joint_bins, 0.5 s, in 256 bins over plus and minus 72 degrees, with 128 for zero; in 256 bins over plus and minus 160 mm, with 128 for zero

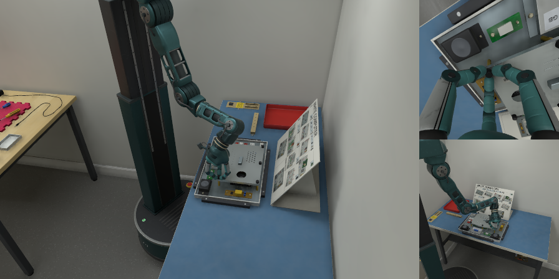R joints 2 17 71 -37 -103 -71, 447 -77 70, 0 0 -100, 42 91 0, 11, tips 0 -14 152, 12 7 152, -12 7 152. Torso joints 825. Base. Camera 1135 -800 1043, -56 55 -62, 73 68 -5

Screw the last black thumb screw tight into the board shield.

133 107 156 144 189 32 40 128 124 128 132 130 128 124 130 128 128 128 128 128
